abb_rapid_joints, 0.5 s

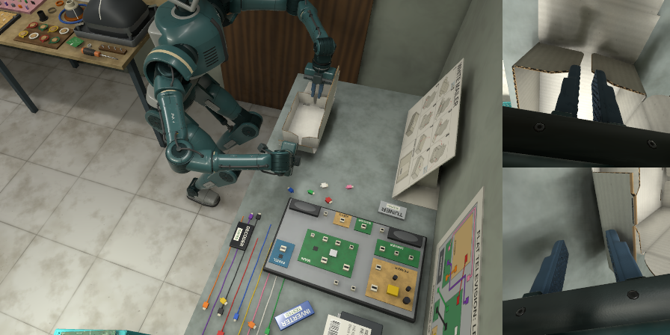R joints 67 60 -73 82 122 -72 12, 494 -260 781, 0 69 -73, 0 73 69, 43. L joints 84 23 -86 83 90 -85 -32, 501 57 786, -4 -14 -99, 100 -2 -4, 15. Torso joints 246. Base. Camera 705 -1056 1876, -25 52 -81, 94 33 -7
T_ROB_R: MoveAbsJ [66.8,60.3,-72.9,82.1,121.6,-72.5,12.0], vmax, fine, tool0;
T_ROB_R: g_MoveTo 43.5;
T_ROB_L: MoveAbsJ [83.6,23.4,-86.1,83.0,90.1,-84.8,-31.7], vmax, fine, tool0;
T_ROB_L: g_MoveTo 14.8;
Set_torso [246.5];
Set_base [0.0,0.0,0.0];

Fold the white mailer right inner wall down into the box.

T_ROB_R: MoveAbsJ [68.4,55.9,-75.6,87.2,120.1,-66.0,19.8], vmax, fine, tool0;
T_ROB_R: g_MoveTo 51.7;
T_ROB_L: MoveAbsJ [82.9,23.1,-86.6,82.1,89.8,-84.3,-32.3], vmax, fine, tool0;
T_ROB_L: g_MoveTo 16.1;
Set_torso [245.3];
Set_base [0.0,-0.2,0.0];
